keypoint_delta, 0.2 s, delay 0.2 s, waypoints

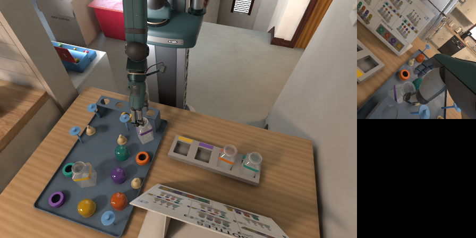R -122 649 500, 8 100 -2, -20 0 -98, 55, tips 15 12 124, 21 82 126, 4 82 125. Base. Camera 812, 1 80 60, 100 -2 0

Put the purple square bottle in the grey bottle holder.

R493500502501500504499500496t500499500i500500500m500500500 B500500500
